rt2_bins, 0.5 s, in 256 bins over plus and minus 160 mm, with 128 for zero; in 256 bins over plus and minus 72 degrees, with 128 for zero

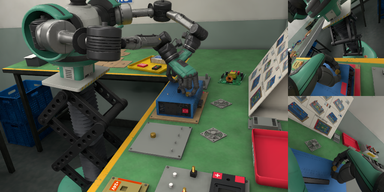R 494 -28 90, 0 -1 -100, 95 -32 0, 17, tips 15 30 124, 24 62 125, 6 62 125, -10 40 66, -22 39 60. L 416 111 89, 1 0 -100, 80 60 0, 16, tips 15 -31 124, 24 -63 126, 6 -62 125, -10 -40 66, -21 -39 59. Base. Camera 670 -931 492, -34 85 -41, 94 34 -8

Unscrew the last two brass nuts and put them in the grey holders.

0 128 128 127 129 128 203 255 128 132 127 127 124 128 128 124 127 128 128 128 128 128 128 128 129 128 128 127 203 255 129 113 123 127 135 125 127 135 125 128 128 125 128 128 126 128 128 128
